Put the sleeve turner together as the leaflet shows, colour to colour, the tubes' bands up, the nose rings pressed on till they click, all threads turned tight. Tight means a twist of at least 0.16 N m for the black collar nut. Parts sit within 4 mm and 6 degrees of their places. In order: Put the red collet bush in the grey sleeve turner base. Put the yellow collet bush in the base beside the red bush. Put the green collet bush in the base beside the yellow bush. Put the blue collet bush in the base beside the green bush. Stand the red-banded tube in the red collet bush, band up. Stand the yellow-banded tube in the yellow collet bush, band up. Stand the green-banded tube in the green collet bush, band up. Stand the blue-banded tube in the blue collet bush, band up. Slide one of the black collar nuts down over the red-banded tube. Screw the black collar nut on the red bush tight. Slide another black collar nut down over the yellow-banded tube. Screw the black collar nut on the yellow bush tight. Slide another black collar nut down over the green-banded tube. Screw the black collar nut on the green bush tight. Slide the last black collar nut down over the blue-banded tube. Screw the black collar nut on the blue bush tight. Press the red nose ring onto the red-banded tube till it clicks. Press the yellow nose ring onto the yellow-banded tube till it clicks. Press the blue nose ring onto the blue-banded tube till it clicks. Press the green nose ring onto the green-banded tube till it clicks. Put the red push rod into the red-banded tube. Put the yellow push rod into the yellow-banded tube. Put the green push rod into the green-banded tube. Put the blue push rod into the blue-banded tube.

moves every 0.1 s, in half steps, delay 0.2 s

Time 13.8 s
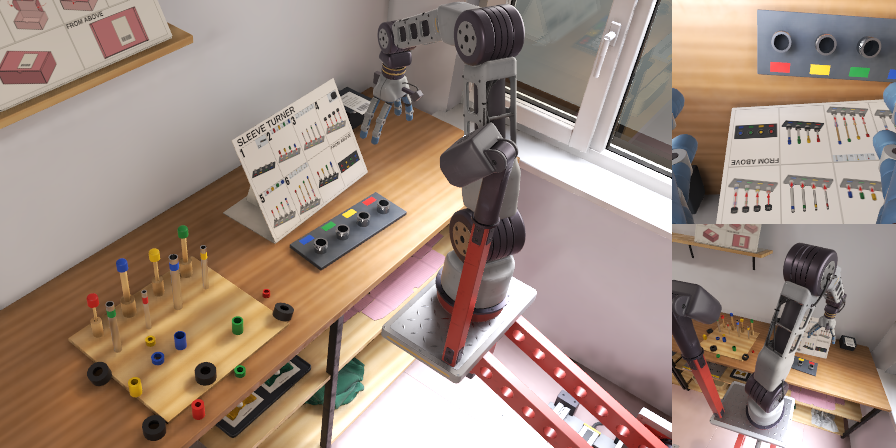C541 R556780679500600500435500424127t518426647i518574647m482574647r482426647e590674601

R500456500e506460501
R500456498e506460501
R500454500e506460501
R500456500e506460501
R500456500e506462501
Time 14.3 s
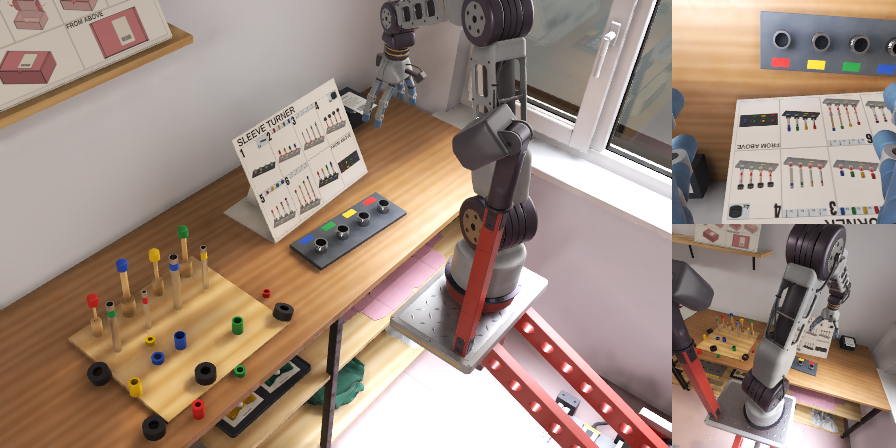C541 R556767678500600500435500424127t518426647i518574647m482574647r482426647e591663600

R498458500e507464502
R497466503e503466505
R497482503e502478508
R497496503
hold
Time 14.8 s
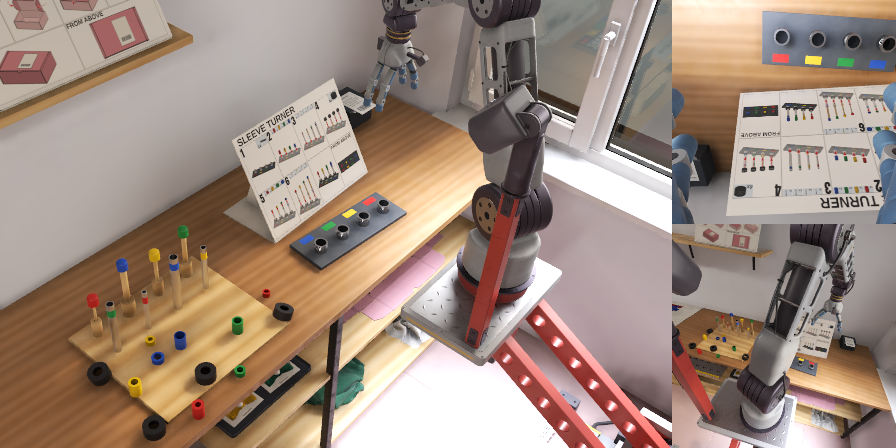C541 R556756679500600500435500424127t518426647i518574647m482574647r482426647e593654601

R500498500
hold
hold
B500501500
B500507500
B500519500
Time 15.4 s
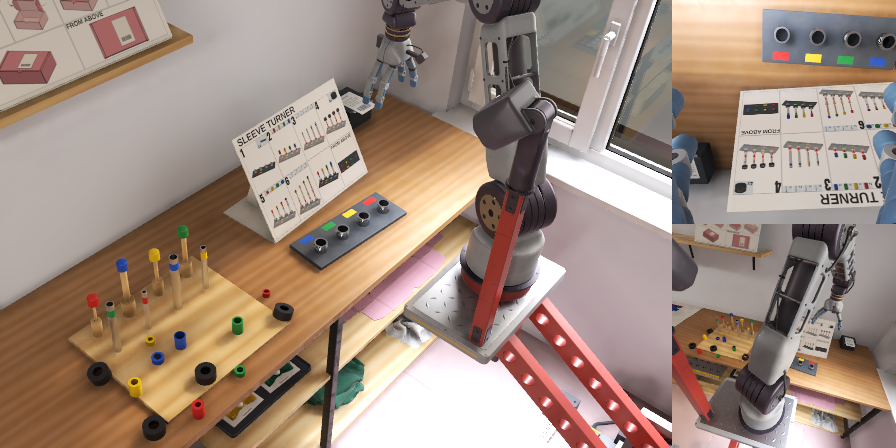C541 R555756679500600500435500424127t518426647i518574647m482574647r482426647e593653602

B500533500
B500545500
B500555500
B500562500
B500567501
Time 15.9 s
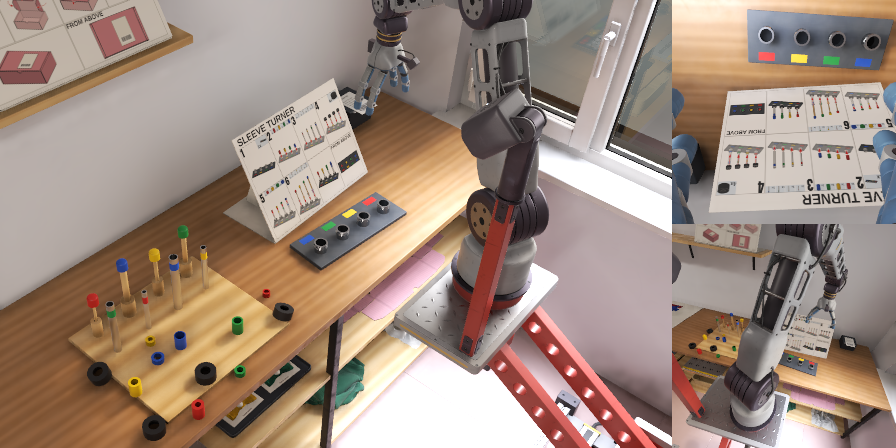C541 R546756668500600500435500424127t518426647i518574647m482574647r482426647e582653589

B500569501
B500569500
B500566500
B500559500
B500551500
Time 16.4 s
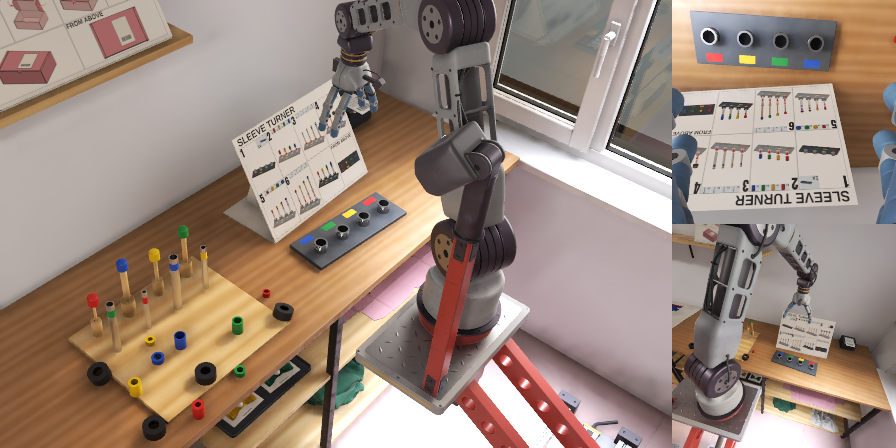C541 R526756645500600500435500424127t518426647i518574647m482574647r482426647e564653567

B500540500
B500528500
B500514500
hold
hold
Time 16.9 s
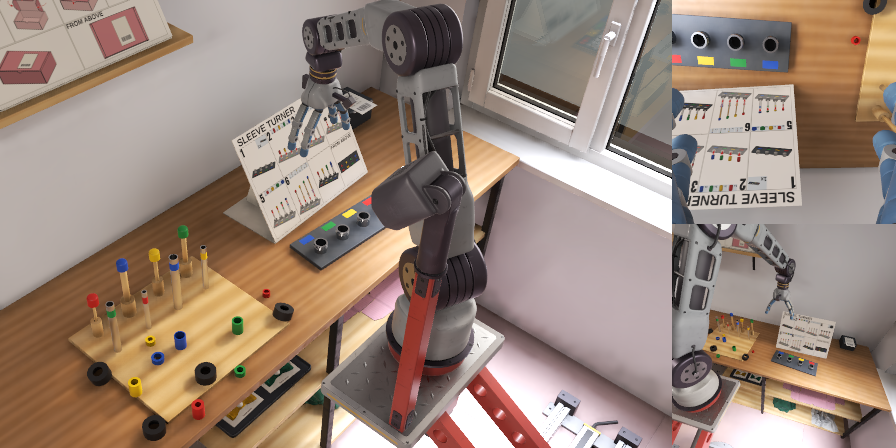C541 R511755626500600500435500424127t518426647i518574647m482574647r482426647e548653549

hold
hold
hold
R492504483t500502500i500498500m500498500r500502500
R481508463t500505500i500495500m500495500r500505500
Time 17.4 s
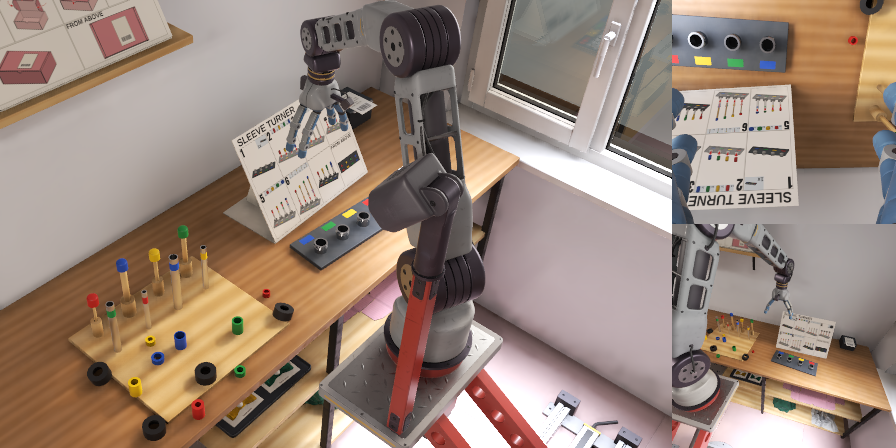C541 R510756626500600500435500424127t518426647i518574647m482574647r482426647e548653548

R469518442t500509500i500492500m500492500r500508500
R464530428t500510500i500490500m500490500r500510500
R459540417500502500500t500510500i500490500m500490500r500510500
R456542412t500507500i500489500m500489500r500511500
R453544408t500505500i500489500m500489500r500511500
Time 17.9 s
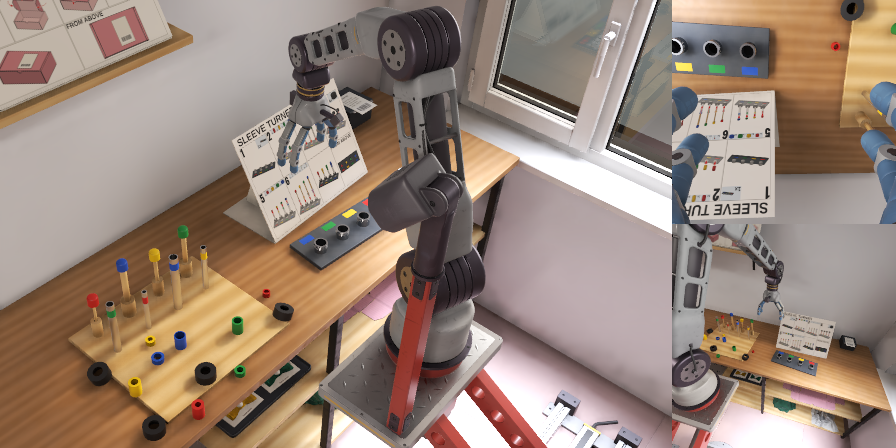C541 R503761611500600500435500424107t518439647i518562647m482562647r482438647e547651541

R453542408t500505500i500489500m500489500r500511500
R453542408498502500500t500506500i500489500m500489500r500511500
R453542408t500507500i500489500m500489500r500511500
R453544407t500508500i500489500m500489500r500511500
R453544407500502502500t500509500i500489500m500489500r500511500
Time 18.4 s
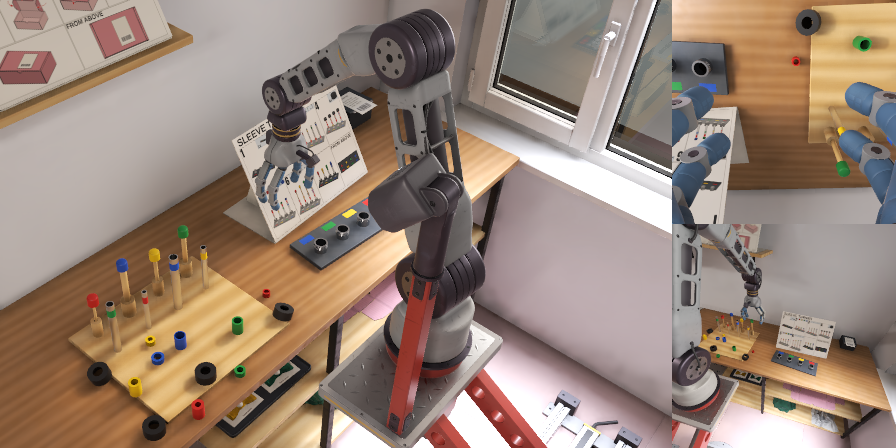C541 R492771590500600500434500425084t518447647i518547647m482547647r482453647e543650536

R453544408t500509500i500489500m500489500r500511500
R453542408500502500500t500509500i500495500m500495500r500505500
R453542408498502500500t500508500i500495500m500495500r500505500
R453544408498502500500t500509500i500496500m500496500r500504500
R455544408t500505500
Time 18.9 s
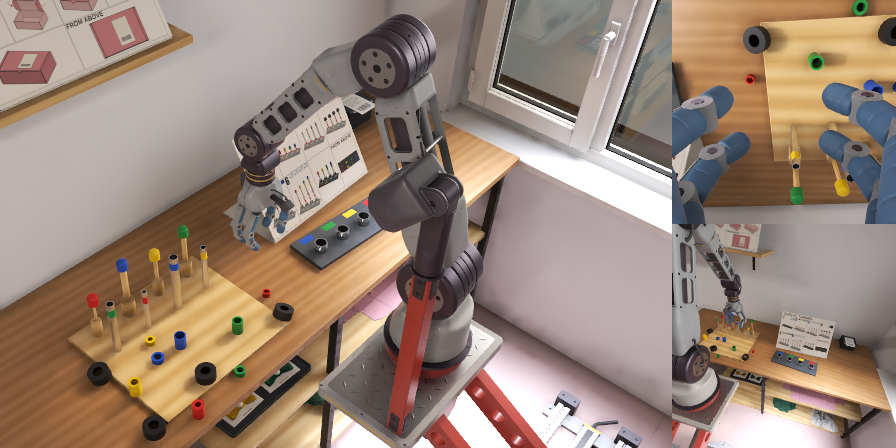C541 R480782567501600501433501426057t518461647i518533647m482533647r482467647e536651531

R453542408498502500500t500506500
R453542408t500503499i500495499m500495499r500505499
R453544408499502502500t500508498i500488497m500488497r500512497
R453546408500502502500t500502500i500500499m500500499r500500499
R454548410i500504501m500504501r500496501
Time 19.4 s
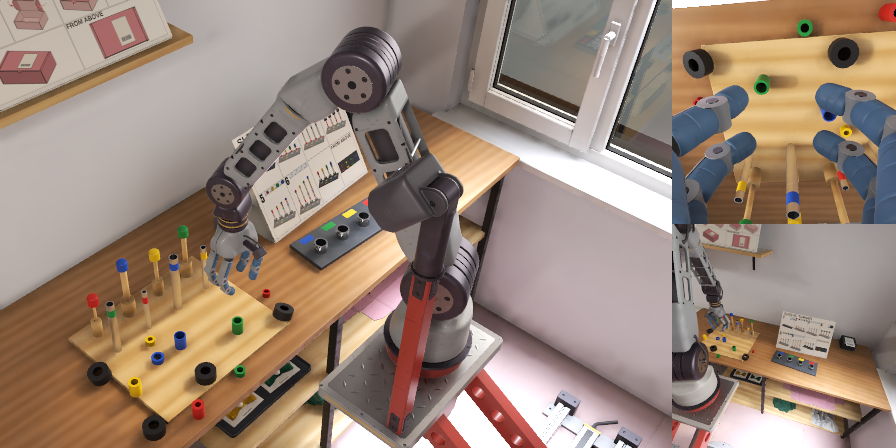C541 R468793543501600500431501427042t518470647i518527647m482527647r482473647e523654525

R456550412498502500500t500498501i500506501m500506501r500494501
R456554414
R457558416498502500500i500501500m500501500r500499500
R458562420
R465564430
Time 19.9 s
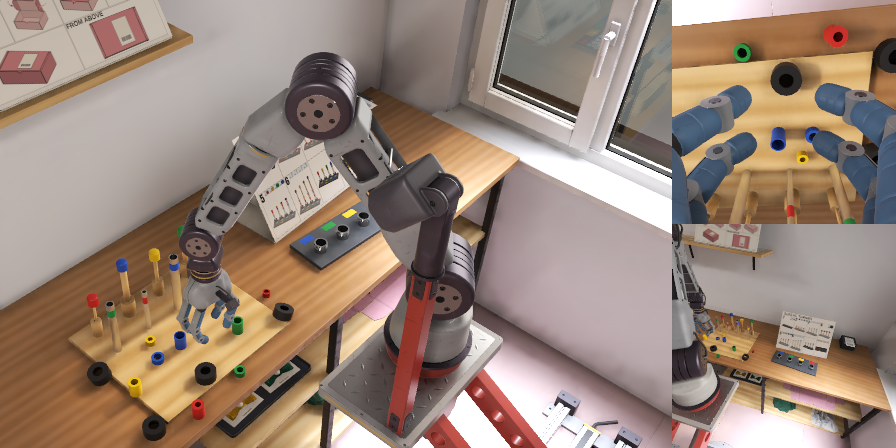C541 R457806521500600500430500428041t518471647i518528646m482528646r482472646e508662516

R472566443
R480560460
R488550476
R493536489
R499524494
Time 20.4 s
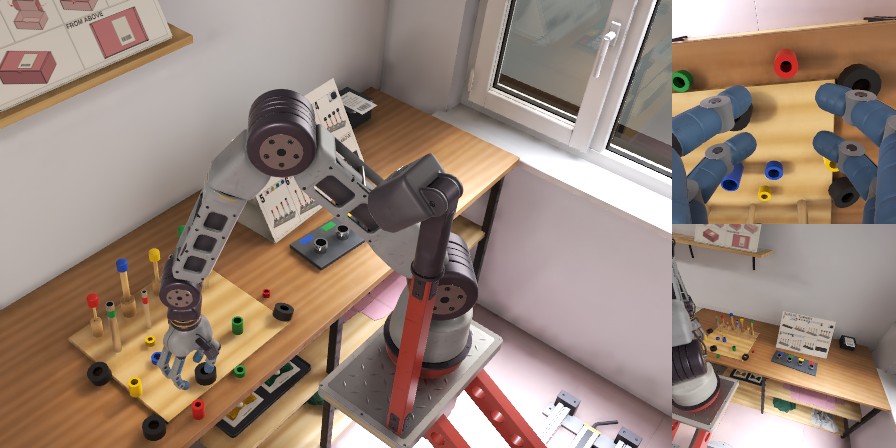C541 R449823506501600500430500429042t518471647i518529646m482529646r482471646e491675507

R500512498
hold
R500500500500502500500
hold
hold
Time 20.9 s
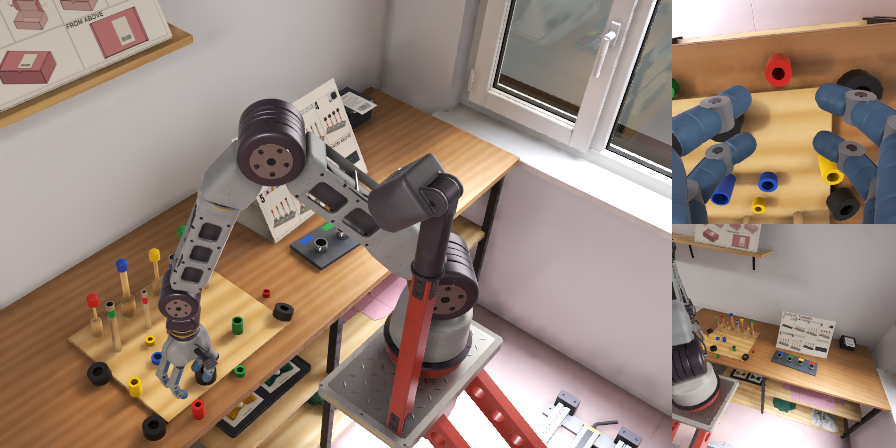C541 R449826505500600500430500429042t518471647i518529646m482529646r482471646e489678506

hold
R500516502
R499536506
R500556510
R500564510500500502500
R501562506
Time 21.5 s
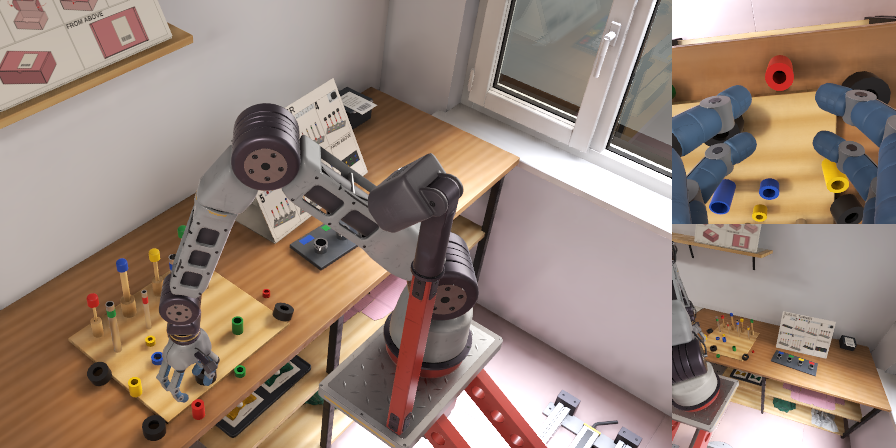C541 R449831506501600500429500429042t518471647i518529646m482529646r482471646e487680506

R500554502t500502500i500498500m500498500r500501500
R500538502r500502500
R500526502t500507498i500490498m500490498r500510498
R500510500t500502500i500498500m500498500r500502500
Rt500505499i500493499m500493499r500506499
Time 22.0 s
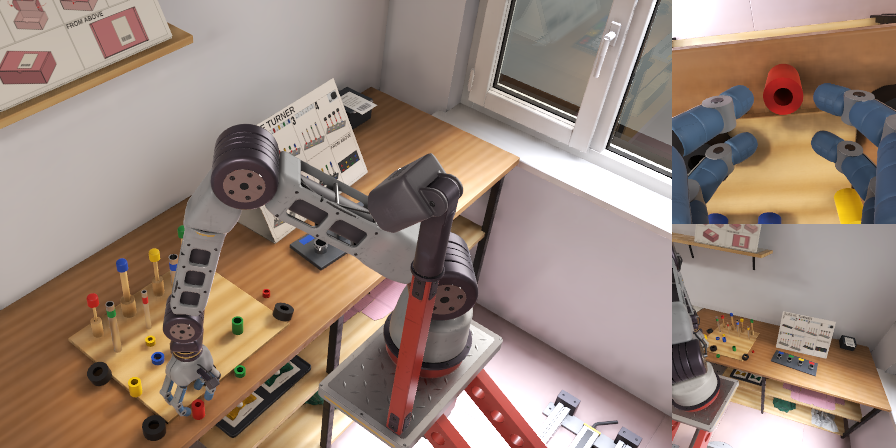C541 R449844507500600500429500429038t518473647i518527646m482527646r482473646e479691507

Rt500498501i500503501m500503501r500497501
Rt500502501i500499501m500499501r500502501
Rt500504501i500497501m500497501r500503501
Rt500505500
Rt500506500i500495500m500495500r500505500
Rt500501500i500499500m500495500r500505500
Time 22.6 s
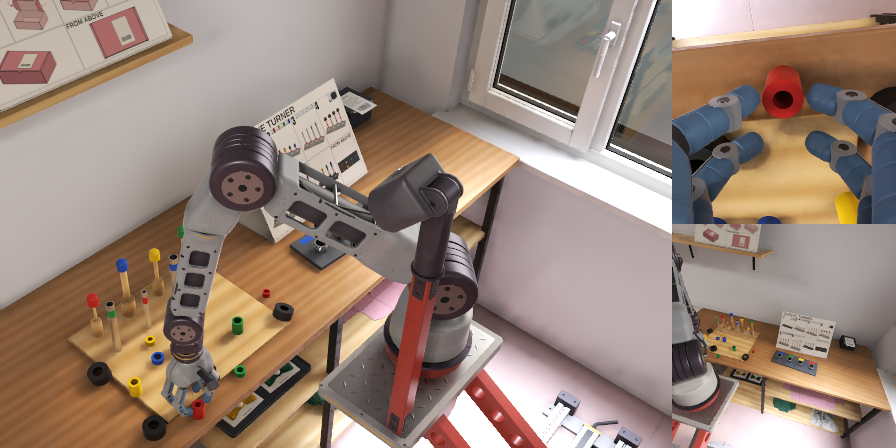C541 R449845507500600500429500429026t518479647i518521647m482521647r482479647e478692507

Rt500503499i500495499m500496499r500504499
Rt500509496i500486495m500489496r500511496
Rt500515494i500477491m500482492r500518492
R500496500t500517493i500475489m500481491r500518491
R500490500t500518493i500475489r500513494
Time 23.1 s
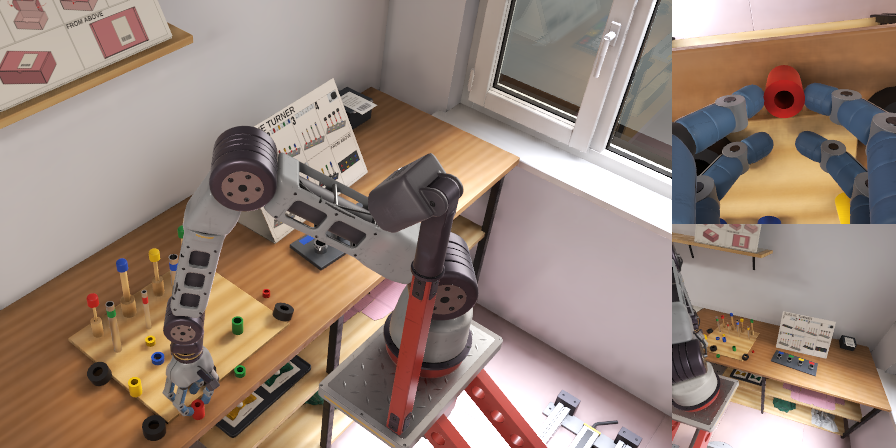C541 R449845507500600500429500429023t518481647i518520647m482514646r482486646e478692507

R500478500m500489495
R500466500
R500464500
R500472500
R500484500
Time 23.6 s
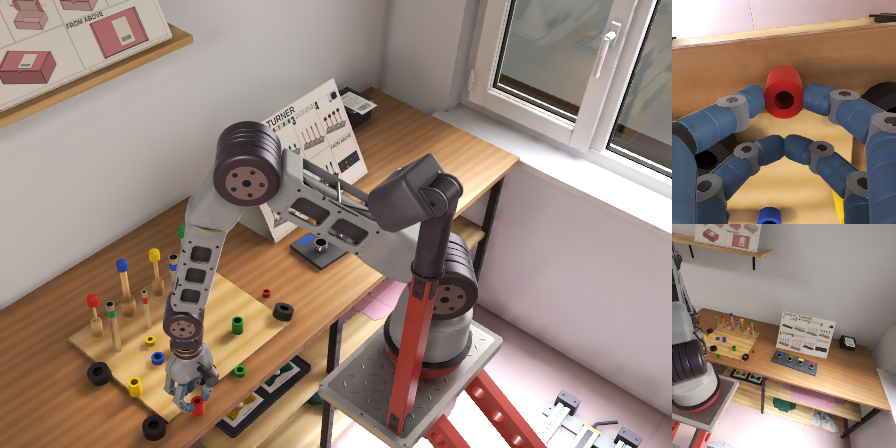C541 R449841507500600500429500429021t518482646i518519646m482505642r482494642e480688507

hold
hold
hold
R508492517
R521486534
R535484557
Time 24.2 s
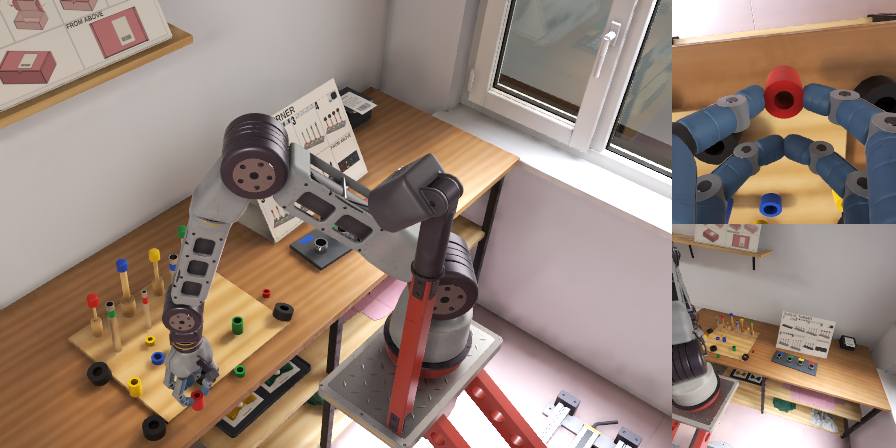C541 R449837507500600500429500429021t518482646i518519646m482505642r482494642e483685507

R544486572
R552486588
R556486594
R558486597
R558486595
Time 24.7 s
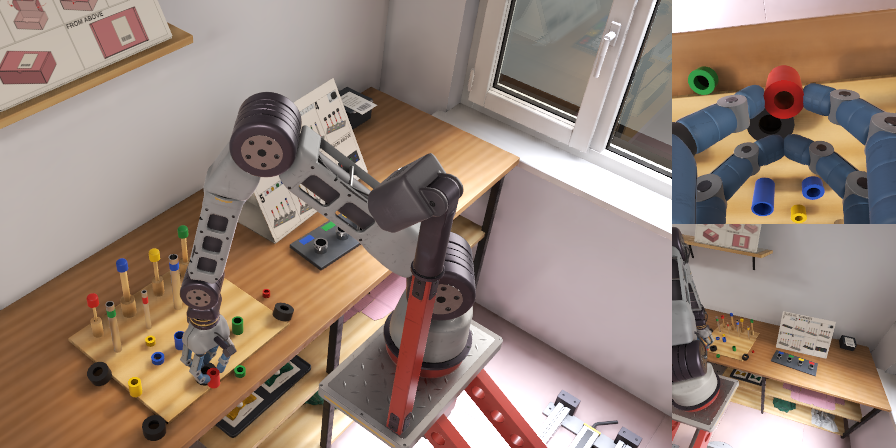C541 R458833522499600500429500429021t518482646i518519646m482505642r482494642e487680518

R560486595
R558486595
R558484597
R558486597
R558486597
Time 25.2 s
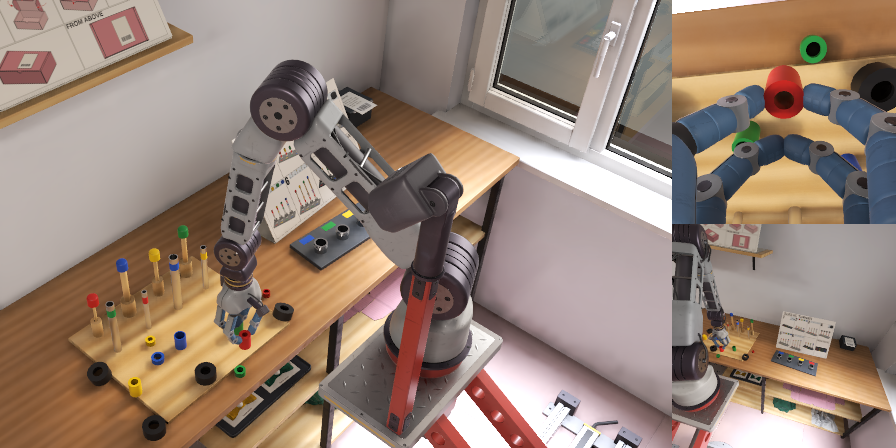C541 R473830546499600500429499429021t518482646i518519646m482505642r482494642e496675536

R558486595
R558484595
R558484597
R558486597
R558486597
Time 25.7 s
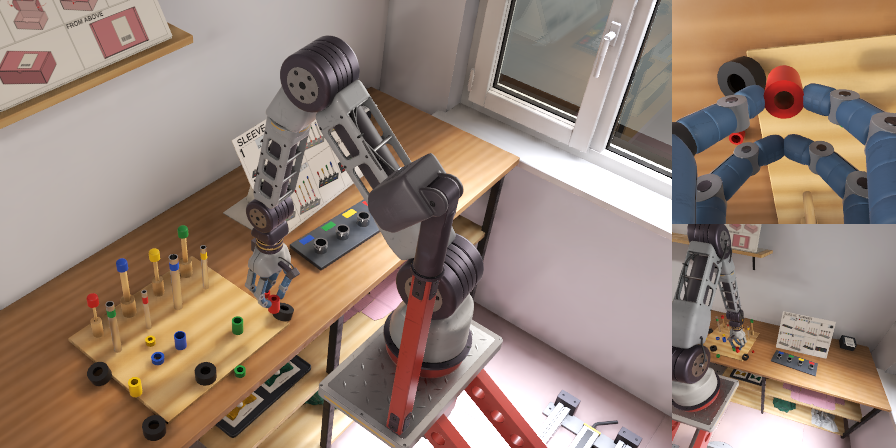C541 R487826570499600500429499429021t518482646i518519646m482505642r482494642e509672553

R558486595
R558486595
R556486595
R558486597
R558486597
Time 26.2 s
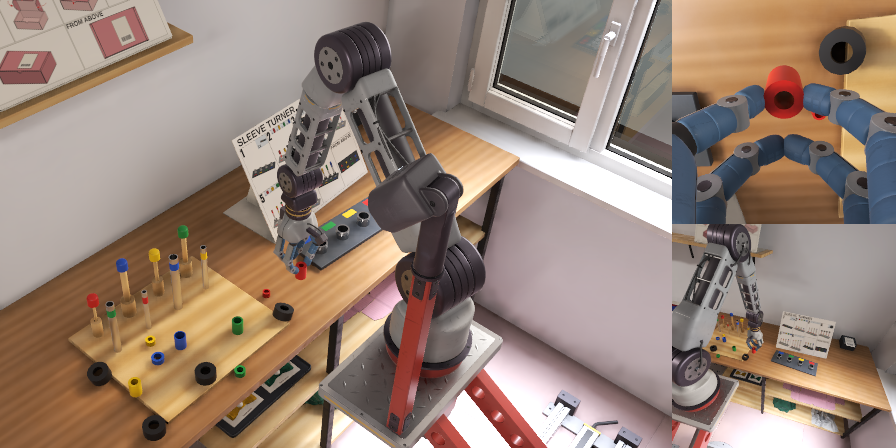C541 R502822594499600500429499429021t518482646i518519646m482505642r482494642e523671566

R558484597
R558484595
R558484595
R558486595
R558486597
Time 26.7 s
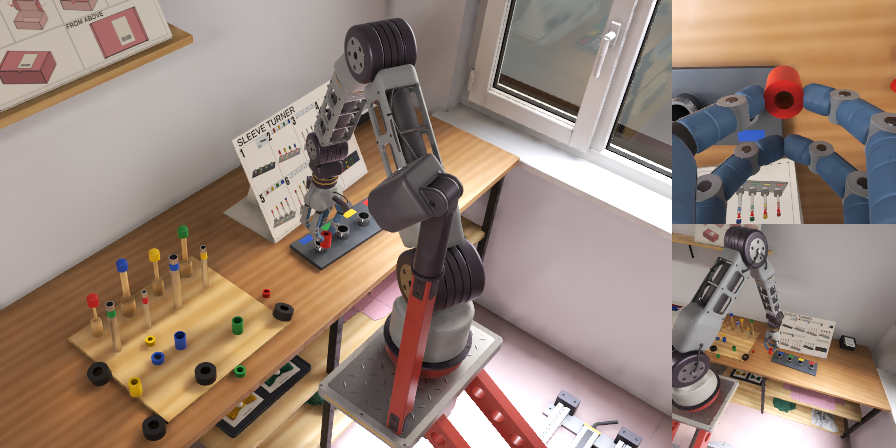C541 R517818619499600500429499429021t518482646i518519646m482505642r482494642e536673576

R558488597
R558488595
R556492595500500498500
R558494597
R558502597
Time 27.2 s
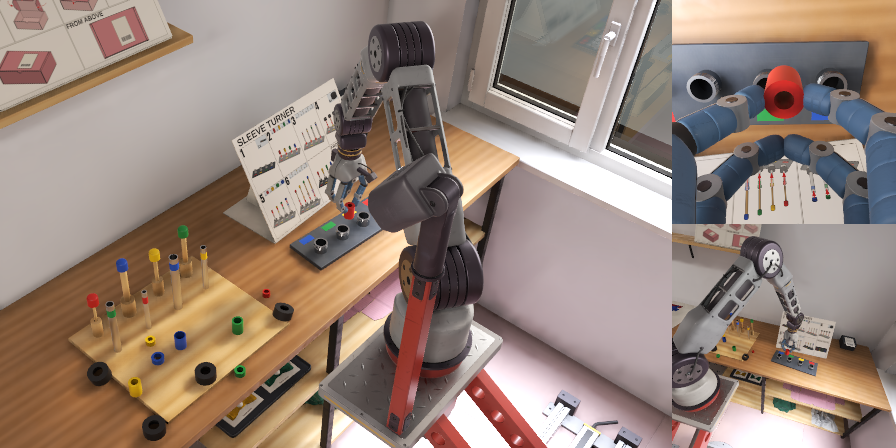C541 R532815643499600500429499429021t518482646i518519646m482505642r482494642e547678586

R558508593
R552520586
R545528574
R531536552
R520538532
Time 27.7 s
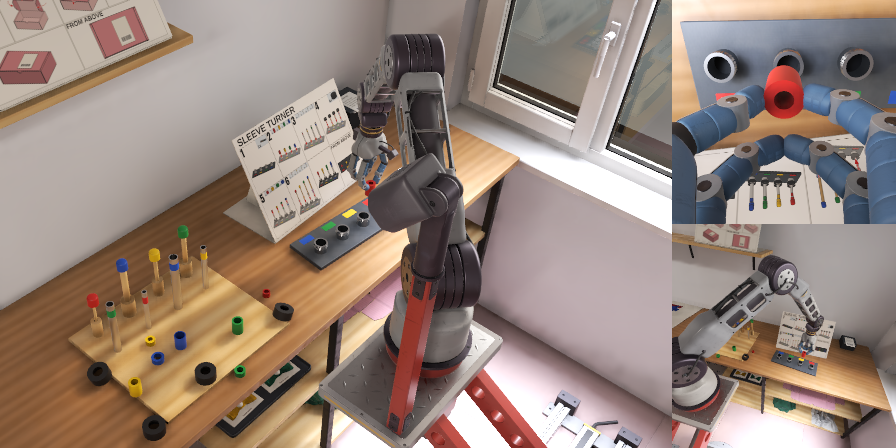C541 R546816667500600499429499429021t518482646i518519646m482505642r482494642e555690597

R510532516
R504524509
R501512506
hold
hold
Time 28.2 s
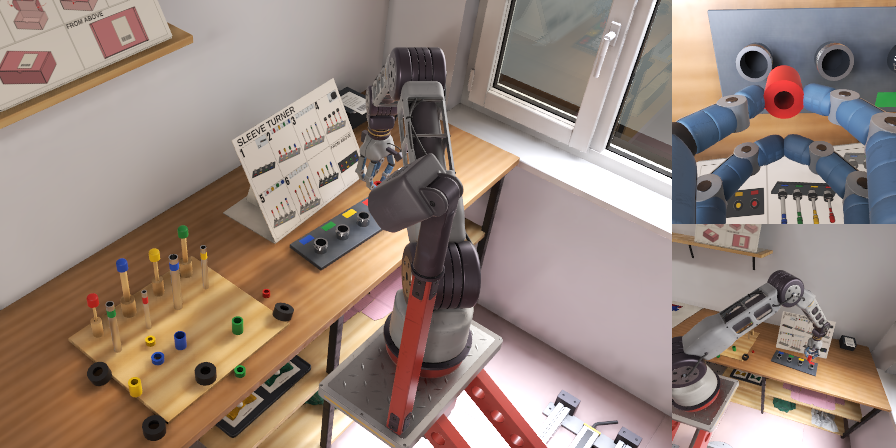C541 R551824675500600499429500429021t518482646i518519646m482505642r482494642e557700603

hold
R505508503
R512516507
R517522512
R520520514
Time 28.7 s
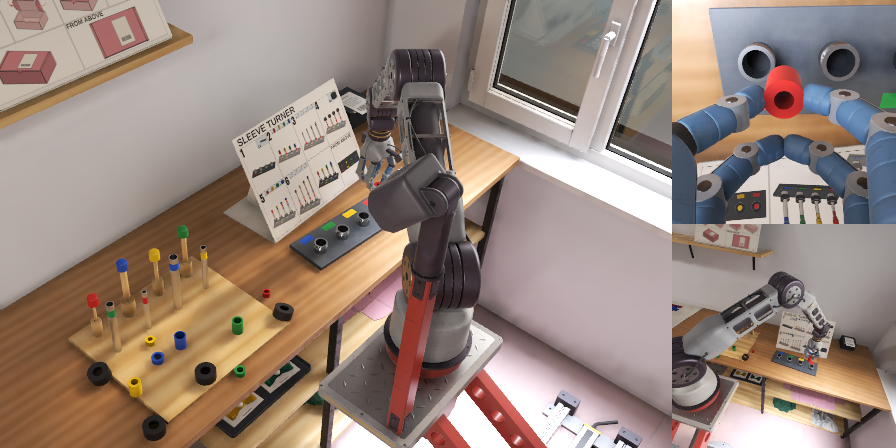C541 R552826676500600500429500429021t518482646i518519646m482505642r482494642e557701604

R517520512
R517522510
R513520509
R510520506
R503516503
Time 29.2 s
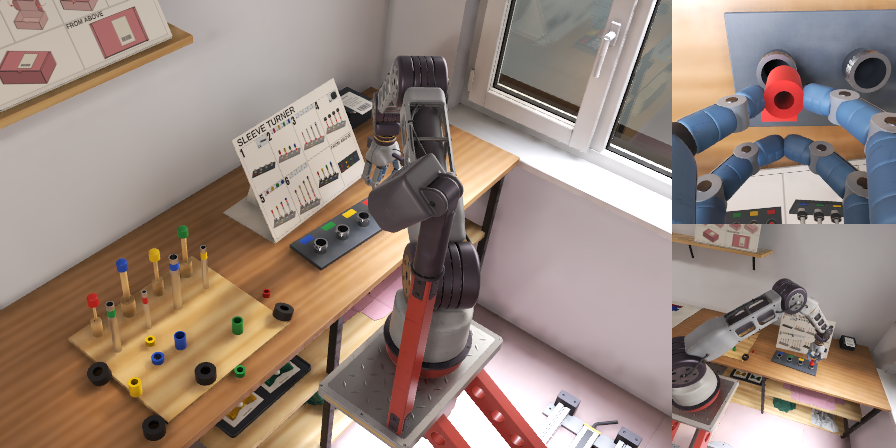C541 R557831679500600500429500429021t518482646i518519646m482505642r482494642e560706607

R500512502
R500510500
R500510500
R500512500
R500512500
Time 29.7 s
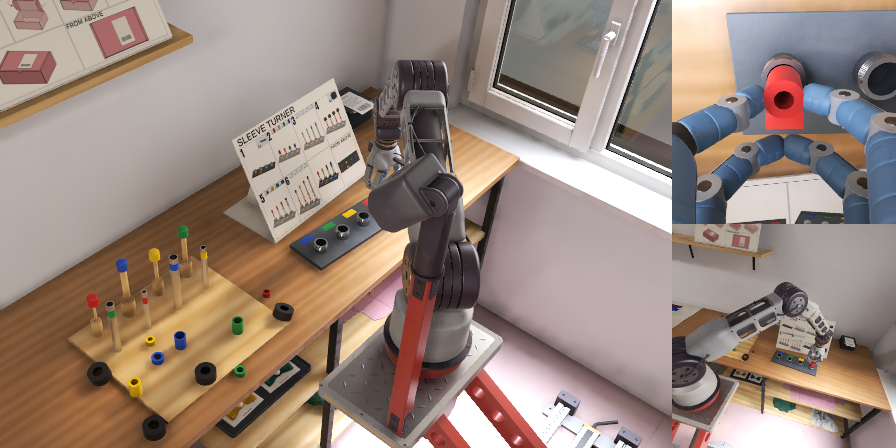C541 R557835679500600500429500429021t518482646i518519646m482505642r482494642e560709608

hold
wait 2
R500500500
R500502500
R500508500
R500514500
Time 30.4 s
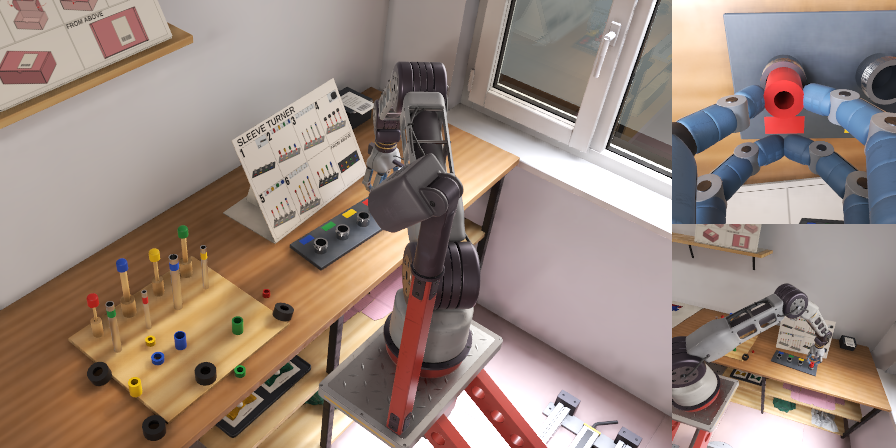C541 R557837679500600500429500429021t518482646i518519646m482505642r482494642e560711609

R500516500
R500516500t500513495i500481493m500492496r500508496
R500514500t500504499i500493498m500497499r500503499
R500510500t500499500i500501500m500501500r500499500
hold
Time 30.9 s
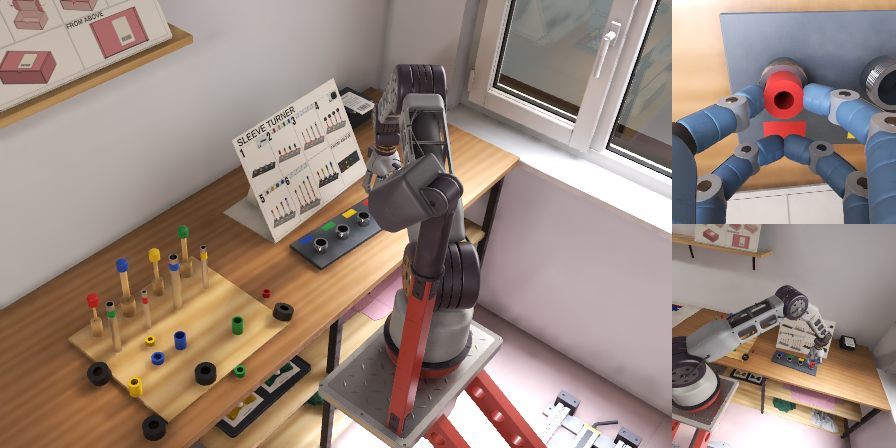C541 R557840679500600500429500429021t518482646i518519647m482505642r482494642e560713609

Rm500501500r500499500
R500500500t500500499i500500499
Rt500497500i500502500m500503500r500497500
Rt500493500i500506500m500511502r500489502
Rt500491500i500509500m500517503r500484503
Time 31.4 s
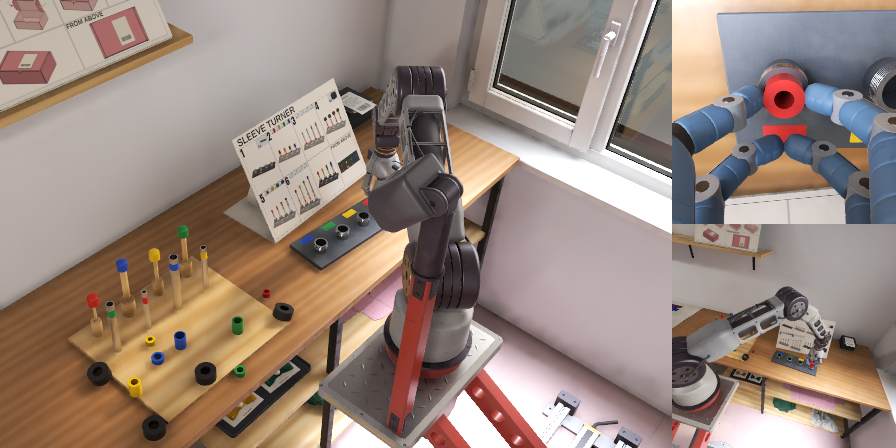C541 R557841679500600500429500429025t518480647i518521647m482507643r482492643e560714610

Rt500494500i500506500m500516503r500485503
Rt500498500i500502500m500511502r500490502
R500496500m500506501r500494501
R500480500
R495464495
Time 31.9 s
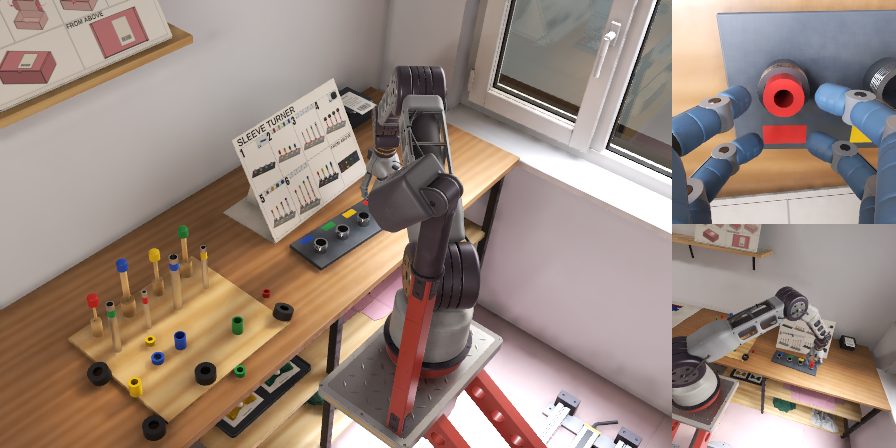C541 R557841679500600500429500429042t518471647i518528647m482525646r482476646e560714610

R475460473
R452466448
R437476425
R428484417t500499500i500501500m500502500r500498500
R425490413
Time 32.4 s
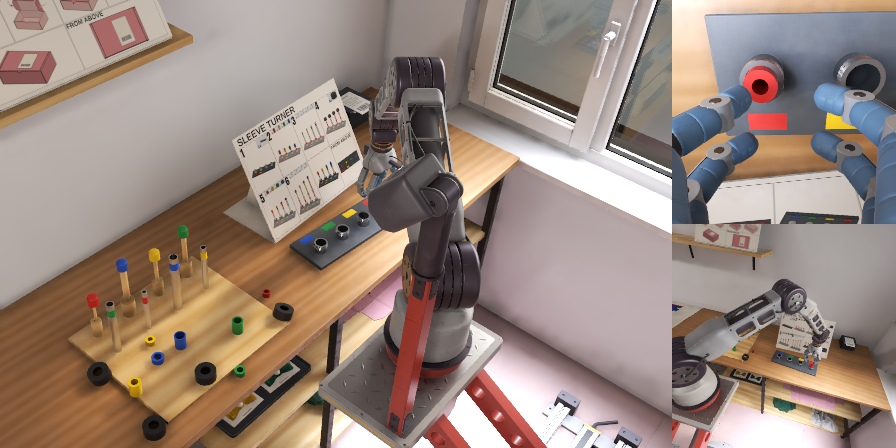C541 R553834674500600500429500429041t518472647i518528647m482527646r482473646e558705606

R424492416
R426492415
R426492415
R425492413
R423494414
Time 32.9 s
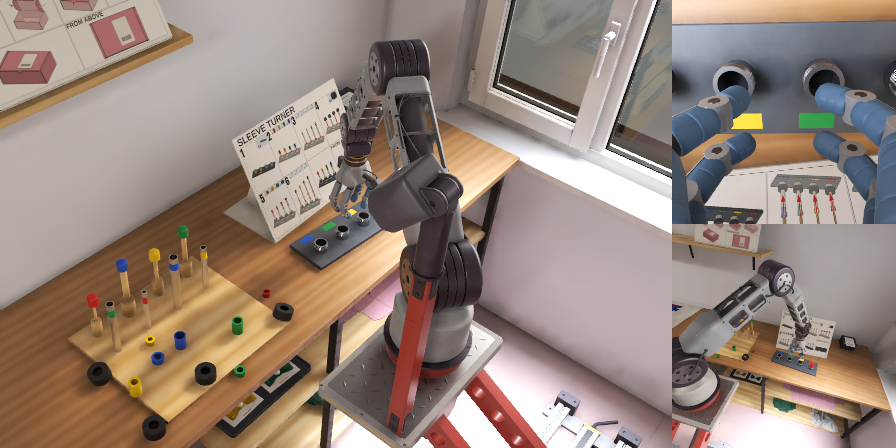C541 R534831653500600500429500429042t518471647i518529647m482529646r482471646e546692597

R423494414
R426494415
R426494415
R426492415
R424492416
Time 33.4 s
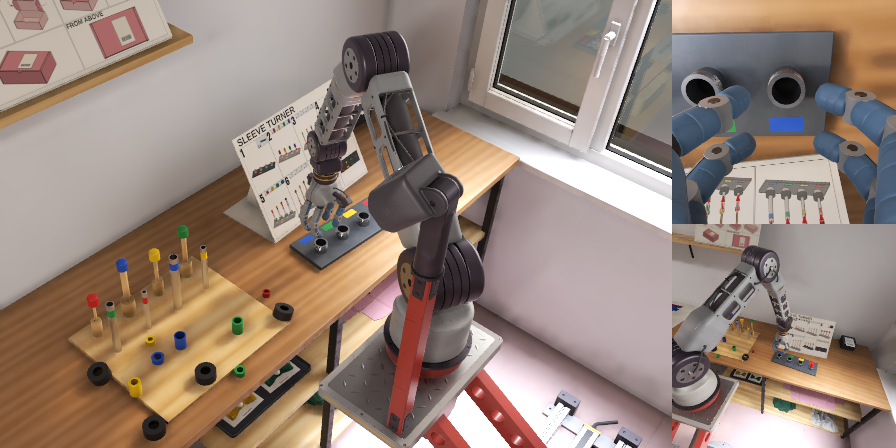C541 R515829631501600500429501429042t518471647i518529647m482529646r482471646e533684587

R425492413
R423494414
R426494415
R426492415
R426492415
